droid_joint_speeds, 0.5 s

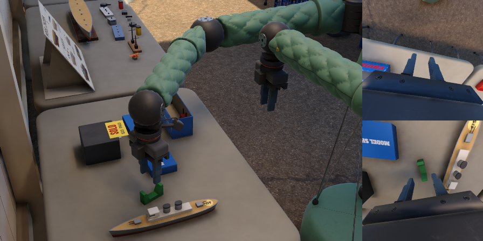R joints 86 22 -86 66 85 -91 34, 982 -91 90, 0 0 -100, -18 98 0, 46. L joints 96 21 -89 117 96 -91 84, 581 -99 183, 0 1 -100, 20 98 1, 32. Torso joints 525. Camera 1358 709 836, -43 -72 -55, -86 51 0

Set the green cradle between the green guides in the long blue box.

[-0.06, 0.00, -0.02, -0.01, -0.03, 0.06, 0.00, 0.59, 0.00, 0.00, 0.00, 0.00, 0.01, 0.00, 0.00, 0.71, -0.005]
